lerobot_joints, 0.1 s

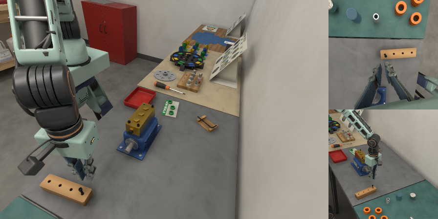R joints 42 39 -3 94 3 47 -154, 409 -374 104, 0 0 -100, -96 -29 0, 13. Torso joints 389. Base. Camera 651 -516 541, -22 73 -64, 92 37 10
{"j1.pos": 42.3, "j2.pos": 39.4, "j3.pos": -3.2, "j4.pos": 94.1, "j5.pos": 2.9, "j6.pos": 46.5, "j7.pos": -153.6, "grip.pos": 9, "t1.pos": 389.4, "forward.pos": 0.0, "left.pos": 0.0, "turn_left.pos": 0.0}

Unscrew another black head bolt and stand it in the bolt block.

{"j1.pos": 38.9, "j2.pos": 33.9, "j3.pos": -1.8, "j4.pos": 99.0, "j5.pos": 1.5, "j6.pos": 47.1, "j7.pos": -152.6, "grip.pos": 9, "t1.pos": 389.3, "forward.pos": -0.1, "left.pos": -0.1, "turn_left.pos": 0.0}
